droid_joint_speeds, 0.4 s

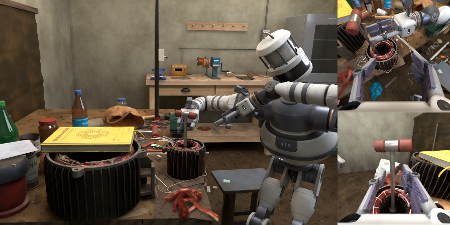R joints 142 112 66 137 101 14 -18, 428 -289 209, 86 51 -11, 51 -86 0, 40. L joints 141 16 92 114 -87 -39 -152, 334 -177 236, 14 -78 -61, -98 -17 0, 84. Torso joints 349. Camera 1278 365 532, -73 -64 -24, -66 75 1

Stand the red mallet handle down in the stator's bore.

[-0.07, 0.09, 0.84, -0.08, 0.25, 1.11, 0.26, 0.67, -0.01, 0.00, -0.01, 0.00, 0.00, 0.01, 0.00, 0.30, 0.002]
